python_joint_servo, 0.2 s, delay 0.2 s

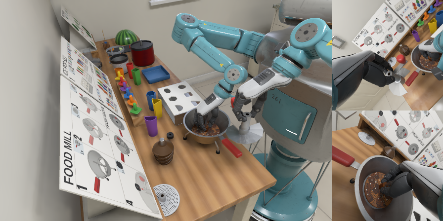R joints 127 30 -113 140 62 -89 126, 438 -120 853, 0 0 -100, 97 -25 0, 11, tips 15 32 125, 25 57 126, 7 60 125. L joints 135 31 -81 126 87 -89 83, 433 52 1032, 0 0 -100, -97 25 0, 13, tips 16 -33 125, 24 -60 125, 7 -61 126. Torso joints 163. Base. Camera 799 338 1404, -31 -71 -63, -89 45 -8
right.servo_j([2.216, 0.516, -1.964, 2.439, 1.088, -1.560, 2.205])
right.gripper.move(0.011)
right.move_thumb(0.015, 0.032, 0.125)
right.move_index(0.025, 0.057, 0.126)
right.move_middle(0.007, 0.060, 0.125)
left.servo_j([2.349, 0.534, -1.419, 2.203, 1.524, -1.556, 1.454])
left.gripper.move(0.013)
left.move_thumb(0.016, -0.033, 0.125)
left.move_index(0.024, -0.060, 0.125)
left.move_middle(0.007, -0.061, 0.126)
torso.move(0.163)
base.move(0.000, 0.000, 0.000)

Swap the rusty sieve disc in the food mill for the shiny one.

right.servo_j([2.365, 0.563, -1.832, 2.418, 1.315, -1.574, 2.086])
right.gripper.move(0.000)
right.move_thumb(0.017, 0.044, 0.121)
right.move_index(0.023, 0.049, 0.124)
right.move_middle(0.006, 0.054, 0.122)
left.servo_j([2.350, 0.533, -1.418, 2.202, 1.525, -1.556, 1.454])
left.gripper.move(0.000)
left.move_thumb(0.018, -0.053, 0.118)
left.move_index(0.022, -0.051, 0.121)
left.move_middle(0.006, -0.050, 0.121)
